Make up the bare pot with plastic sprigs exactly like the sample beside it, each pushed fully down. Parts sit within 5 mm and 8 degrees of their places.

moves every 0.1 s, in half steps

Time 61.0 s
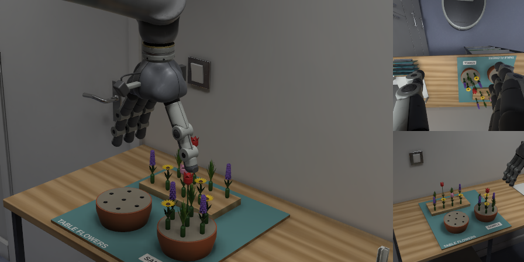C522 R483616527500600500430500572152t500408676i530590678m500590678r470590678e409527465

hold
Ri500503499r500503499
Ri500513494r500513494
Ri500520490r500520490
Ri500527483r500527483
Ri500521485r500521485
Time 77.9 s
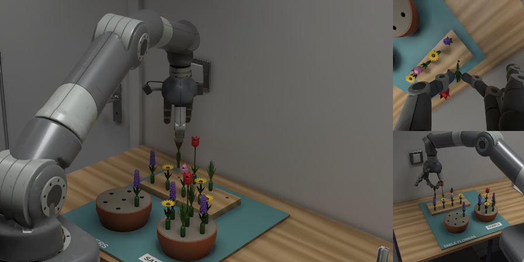C522 R490662660500600501492499600014t500479674i530610668m500517676r470613667e461575568

R476416454i500493504r500492505
R466426433r500492505
R460442421i500497502r500493504
R456458414i500495502r500493504
R453468409
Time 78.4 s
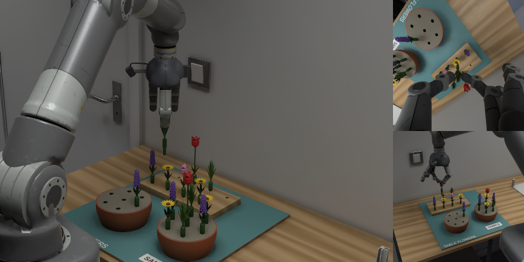C522 R479646640500600501492499600014t500479674i530602673m500517676r470602673e455551550

R453476407
R454484406i500495502r500497501
R452492405i500495502
R450496405
R452504405m500467483r500497501
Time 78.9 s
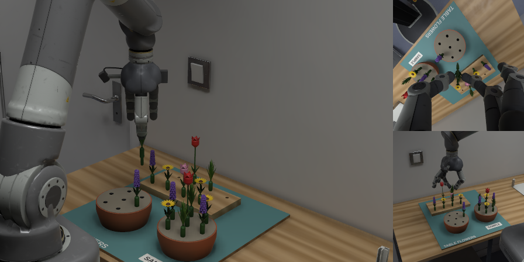C522 R466643614500600501492499600014t500479674i530596676m500517676r470598675e446534528

R453514407
R453532416
R459546429
R470556452
R485556474
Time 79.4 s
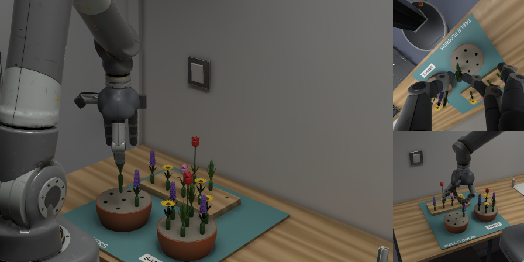C522 R456654596500600501493499600014t500479674i530595676m500517676r470595676e439528515

R498544489
R505530497
hold
R502504500
R500500500
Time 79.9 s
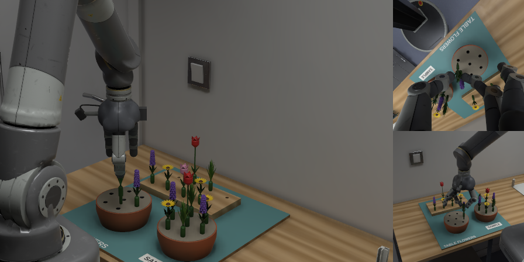C522 R456659595500600500493500600014t500479674i530595676m500517676r470595676e440530518

hold
hold
R494504499502500500500
R488508497506500501500
R491510496
R497512497
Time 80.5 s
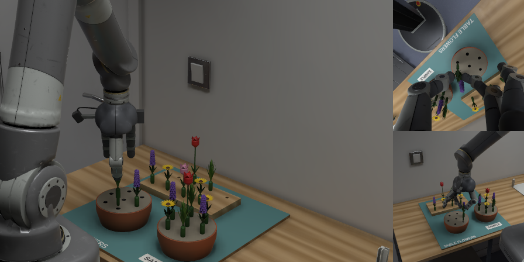C522 R454661595499600503493497600014t500479674i530595676m500517676r470595676e440529518

R500518500
R500520500
hold
R500502500
hold
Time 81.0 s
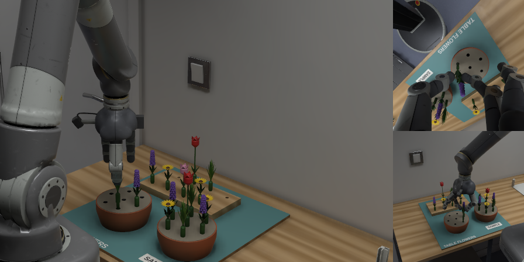C522 R454664595499600503493497600014t500480674i530595676m500517676r470595676e441530519

hold
R500510500
R500518500
R500524498500500502500
R500528498
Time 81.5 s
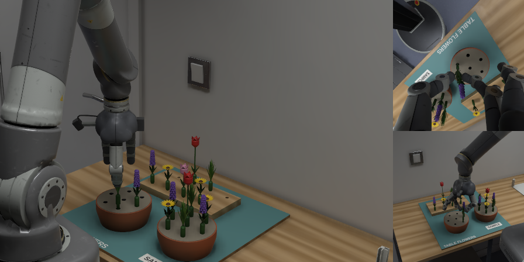C522 R454666595499600503493497600013t500480674i530595676m500517676r470595676e441530521

R500530498
R500528498
R498526500
R498522500
R500520498
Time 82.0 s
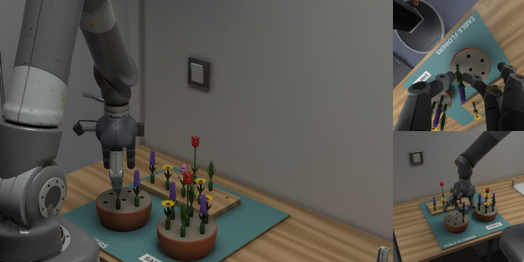C522 R454669595499600503493497600013t500480674i530595676m500517676r470595676e442531523

hold
hold
R500508498t500511496m500482493
R500498498t500499500m500499500
R500498500t500499500m500501500
R500496500t500498500m500502500
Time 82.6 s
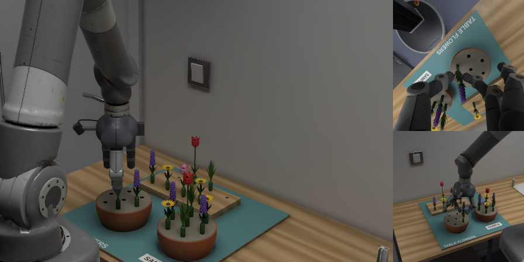C522 R454668595499600503493497600018t500478674i530595676m500520677r470595676e442531522

R500482500t500497500m500502500
R500462500t500492500i500508496m500508500r500508496
R503444505t500487501i500519490m500513501r500518490
R510436512502502500500i500520488m500512501r500520488
R524448538502504500500t500493501i500518488r500518488
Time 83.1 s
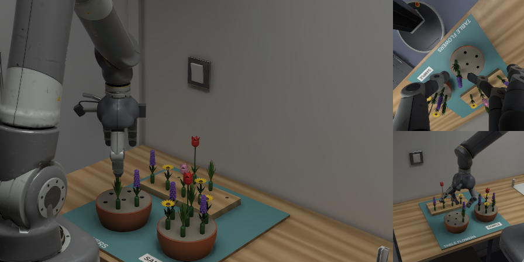C522 R456655597499600504493496600042t500466675i530613666m500532677r470613666e440529516

R541468565500504498500t500496501i500512491r500513491
R549496581500504500500i500508494r500508493
R551514585502504500500
R551524581i500501498r500503497
R550530579504502499500i500502498r500503497
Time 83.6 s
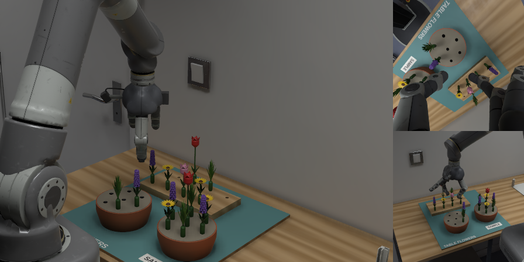C522 R469656618499600504497496600047t500464676i530621660m500534678r470620661e448536531

R549536581504504499500i500504497r500503497
R550540579504504499500i500503497r500503497
R545544572504504499500i500502498r500503497
R539548562i500501499r500503497
R528548547504502499500
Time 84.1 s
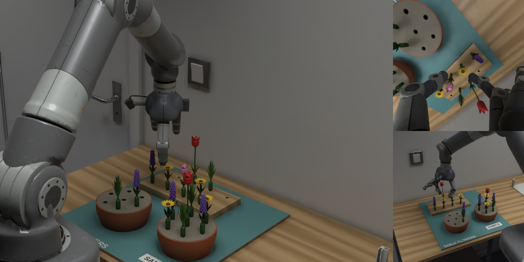C522 R481668638499600506500494600047t500464676i530624657m500534678r470617663e457551549

R520546531504502499500r500503497
R511534515
R503524505
R500512502502500498500r500506495
hold
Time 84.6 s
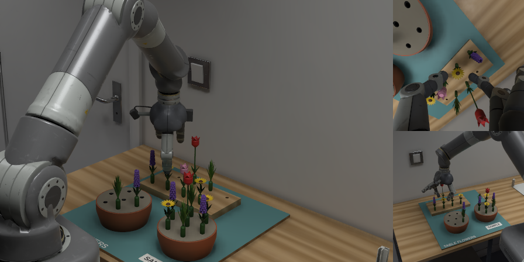C522 R483675641500600508501492600047t500464676i530624657m500534678r470617664e460556554

hold
Rr500505496
Rr500505496
Rr500505496
R500502498t500504500m500497500r500504496
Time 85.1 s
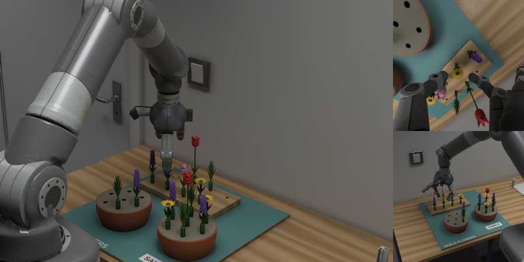C522 R483675641500600508501492600047t500464676i530624657m500534678r470623659e460556554

R500518498t500505500m500496500r500502498
R502534500t500505500
R502532500t500505500m500496500
R500518500t500505500m500496500
Rt500505500
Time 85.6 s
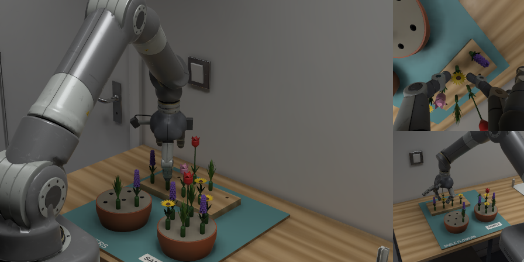C522 R484681641500600508501492600033t500471676i530624657m500528678r470622660e461559556

Rt500505500m500496500
Rt500505500m500496500
Rt500505500
Rt500505500m500496500
R500496500t500505500
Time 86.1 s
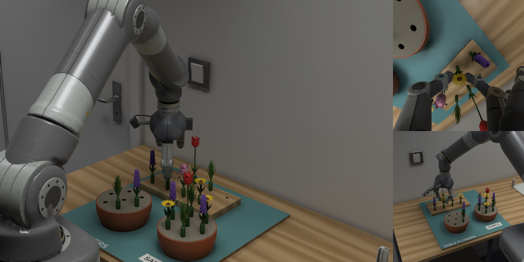C522 R483681641500600508501492600021t500478676i530624657m500523678r470622660e461559556

R500482500t500505500m500496500
R498464498t500501500m500500501
R485452484t500507497i500497503m500487496r500501499
R471448467t500516493i500493506m500474489r500498502
R452452448t500522490m500466483r500494505
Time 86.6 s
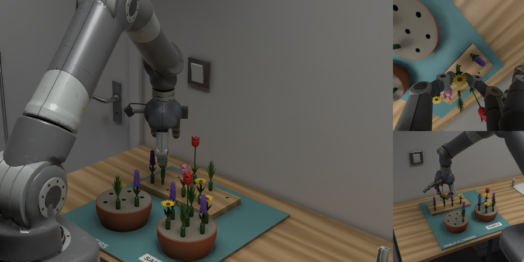C522 R479670636500600508501492600014t500481675i530620661m500518677r470620661e458552550

R441456435i500492506m500470485r500492506
R436462430t500522490i500492506m500469485r500491506
R434466430i500492506r500493505
R432468429i500492505r500492505
R432470429i500492505r500492505
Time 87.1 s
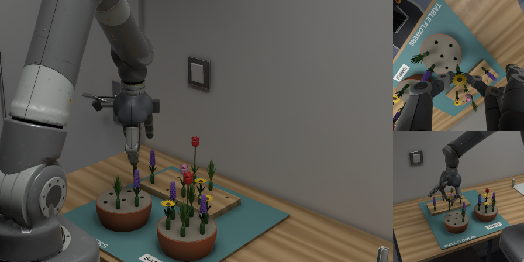C522 R461661617500600509501491600012t500481675i530608670m500517676r470607670e447537533

R432478429i500492505
R433490434i500492504r500494503
R446506447
R464522461i500496502m500470487r500496502
R484526480i500495502r500496502
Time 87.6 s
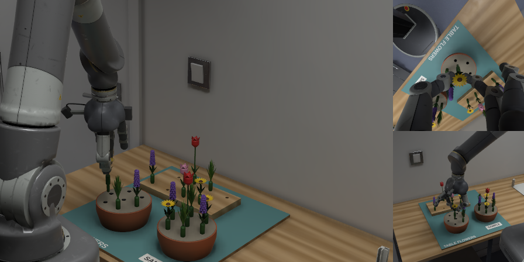C522 R447662602500600508501492600012t500481675i530599675m500517676r470600674e439530520

R499522494
R504514499
Rr500497501
hold
hold
hold
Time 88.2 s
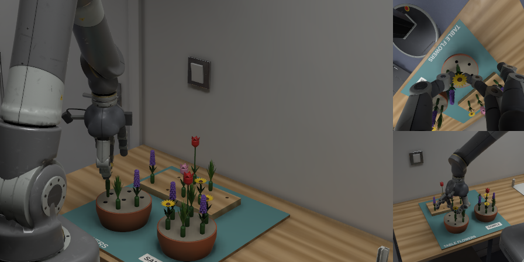C522 R447664602500600508501492600012t500481675i530595676m500517676r470595676e439531522

R494504501498500502500
R488510499496500501500
R490514500
R496514499
R500516498
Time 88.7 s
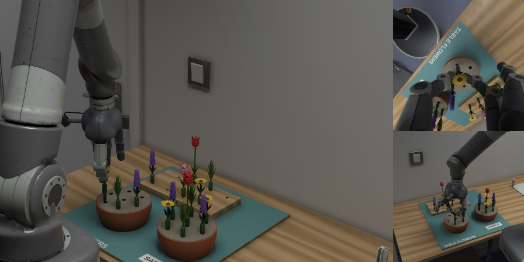C522 R445667602500600506501494600012t500481675i530595676m500517676r470595676e440532524

R502518498
R500512500
hold
hold
hold
R500510500
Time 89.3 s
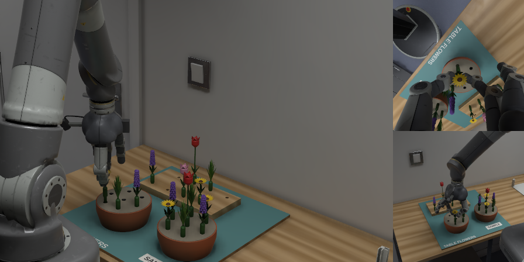C522 R445669602500600506501494600012t500482675i530595676m500517676r470595676e440532526

R500516500
R500522500
R500526500
R500526500m500471488
R500524500500500502500
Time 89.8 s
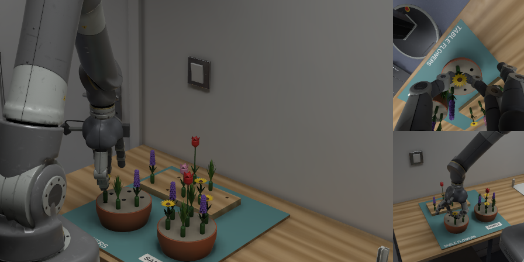C522 R445672602500600506501494600012t500482675i530595676m500517675r470595676e441533528

R500522500
R500518500
R498516500m500469486
hold
hold
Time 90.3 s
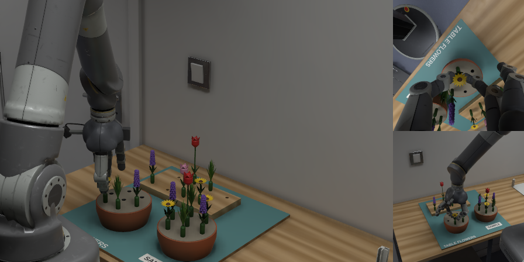C522 R445674602499600506501494600013t500482675i530595676m500518675r470595676e441534529

R500512498
R500510498t500517493m500476490
R500504498t500506498m500491498
R500500500t500499500m500500501
R500498500t500498500m500501501
Rt500497500m500502500
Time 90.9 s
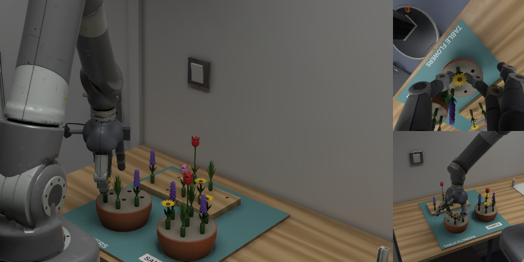C522 R445674602499600506501494600017t500479675i530595676m500520676r470595676e441534529

Rt500496500m500503500
R500496500t500485500i500514493m500514501r500515492
R500480500i500520489m500517501r500520489
R500460500t500490500i500522486m500512501r500520488
R502438502i500515489m500503501r500515489
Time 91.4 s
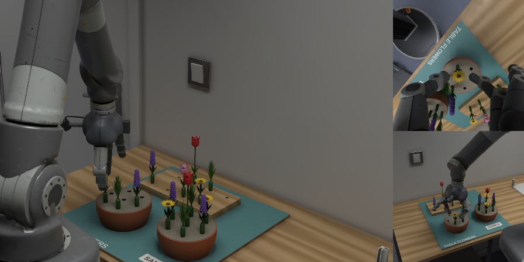C522 R445668602499600506501494600047t500465675i530615664m500535677r470615665e440532526

R506426510i500511492r500510492
R516428530498488500500r500507494
R527438551498476500500i500504497m500499500
R538468570498468500500r500502498
R544498580500464500500i500501499
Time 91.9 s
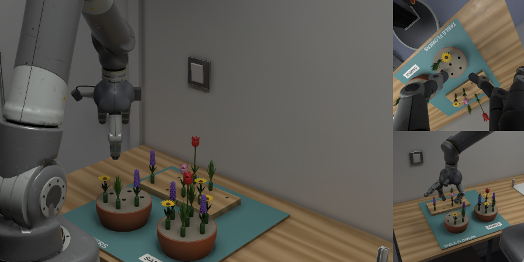C522 R452653615498600505482495598046t500464675i530625657m500534678r470624658e442532525

R545516584500464500500r500501499
R545522582500464498500
R544524580500464498500i500502498
R543524581502464498500i500503497
R543526581502466500500
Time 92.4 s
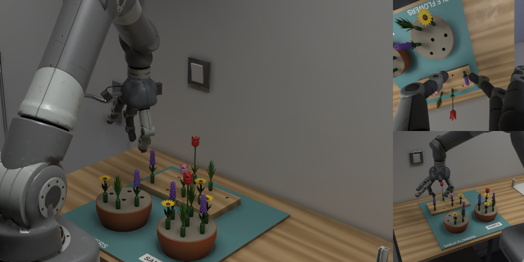C522 R464659637497600504449495586046t500464675i530622659m500534678r470624657e453545544

R543528575502466500500
R537530564502470498500
R528528549502476498500
R514526530502484498500
R505522513502490498500
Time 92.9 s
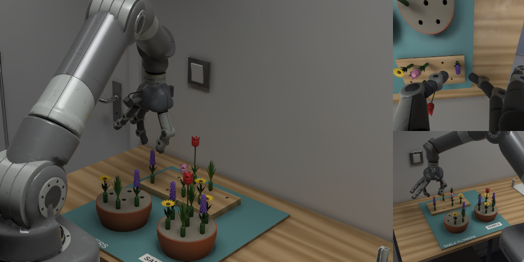C522 R472666651496600503431495572046t500464675i530622659m500534678r470624657e460560557

R501512504
hold
hold
hold
R498524500t500504500i500503498m500495500
R498546500500500498500
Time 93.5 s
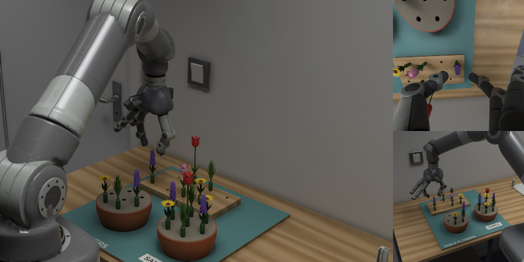C522 R472669651497600504430495572045t500465675i530623659m500533678r470624657e461562558

R500542500t500504500m500495500
R500520500t500504500m500495500
R500508498t500504500m500495500
Rt500504500m500495500
Rt500504500m500495500
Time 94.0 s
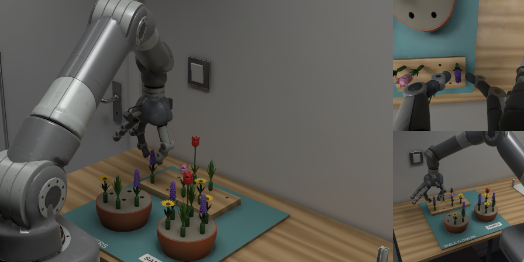C522 R472675651497600504430495572031t500471675i530625657m500525678r470624657e461564560

Rt500504500m500495500
Rt500504500m500495500
Rt500504500m500495500
Rt500504500m500495500
Rt500504501m500495500
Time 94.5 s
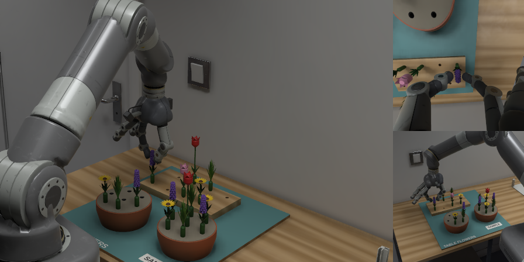C522 R472675651497600504430495572019t500476675i530625657m500518678r470624657e461564560

Rt500504501m500495500
Rt500504500m500495500
Rt500502500m500499500
R500496500t500509496i500497503m500486493r500497503
R500482500t500519492i500493506m500471485r500493506
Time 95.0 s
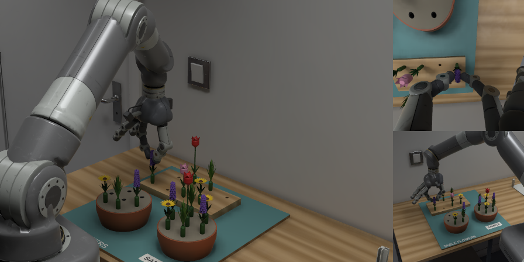C522 R472675651497600504430495572011t500480676i530625657m500514678r470624657e461564560

R498464498t500526487i500493506m500462477r500493506
R489452483i500492506r500492506
R477450464t500525488i500492506r500492506
R463454445i500492506m500465479r500492506
R455460428i500492505r500492505
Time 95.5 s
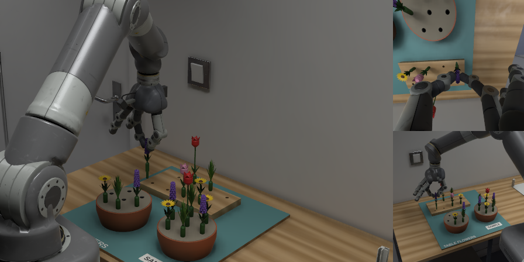C522 R467664644497600504430495572004t500483674i530612667m500511676r470612667e458553552

R450466421i500492505r500492505
R448468421498500502500i500492505r500492505
R448472421i500492505r500492505
R450478423
R457490435
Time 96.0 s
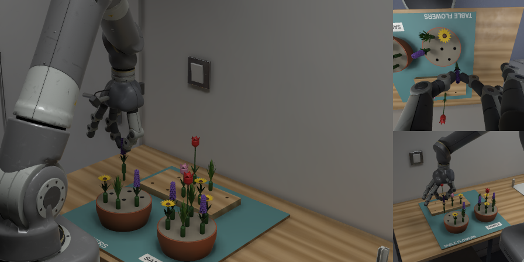C522 R453656622497600504430495572004t500483674i530601674m500511676r470600674e449538534

R468500452
R485510476
R497516493
hold
R500504500
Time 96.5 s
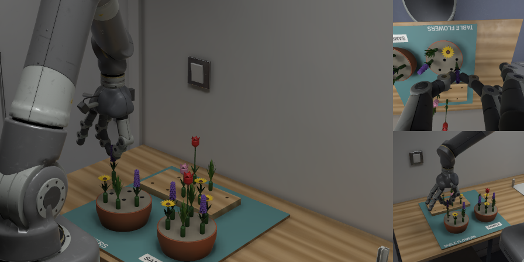C522 R449658616497600504430495572004t500483674i530599675m500511676r470599675e447535530

hold
R500500500
hold
hold
hold
